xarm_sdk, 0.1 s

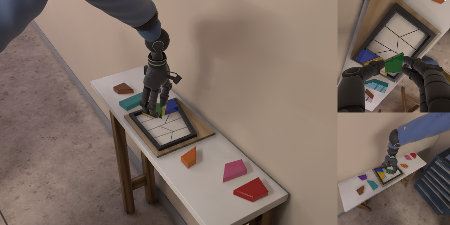R 470 -699 92, 8 7 -99, -98 21 -6, 42, tips 0 -33 176, 15 31 178, -15 31 178. Base. Camera -515 -1110 820, 76 29 -58, 33 -94 -3
arm.set_servo_cartesian([470.0, -698.6, 92.4, -176.6, 4.8, -101.7])
arm.set_gripper_position(233)
arm.move_thumb(0.0, -32.9, 175.9)
arm.move_index(15.2, 31.3, 177.9)
arm.move_middle(-15.2, 31.3, 177.8)
base.move(0.0, 0.0, 0.0)

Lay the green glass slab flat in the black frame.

arm.set_servo_cartesian([477.6, -674.1, 88.6, -174.5, 4.1, -80.8])
arm.set_gripper_position(149)
arm.move_thumb(0.0, -8.4, 167.9)
arm.move_index(15.2, 12.3, 171.9)
arm.move_middle(-15.2, 12.0, 171.9)
